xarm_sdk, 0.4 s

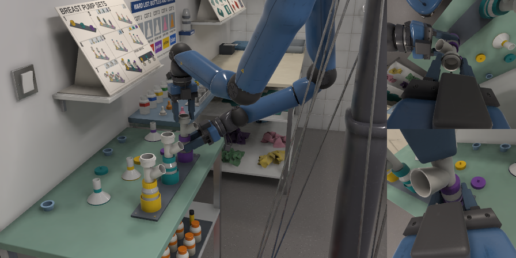R 466 -85 886, 79 48 -39, 52 -85 0, 47. L 469 -84 995, -1 -1 -100, 80 60 -1, 46. Base. Camera 44 1126 1485, 28 -88 -39, -95 -30 -2
right.set_servo_cartesian([466.0, -84.6, 886.0, -179.8, -67.1, 31.3])
right.set_gripper_position(423)
left.set_servo_cartesian([468.7, -84.1, 995.2, -179.3, 0.0, 126.6])
left.set_gripper_position(420)
base.move(0.0, 0.0, 0.0)

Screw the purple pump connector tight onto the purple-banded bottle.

right.set_servo_cartesian([466.2, -84.7, 885.6, -179.5, -67.1, 30.9])
right.set_gripper_position(335)
left.set_servo_cartesian([468.7, -84.2, 992.0, -179.4, 0.1, 119.1])
left.set_gripper_position(333)
base.move(-0.1, 0.1, 0.0)
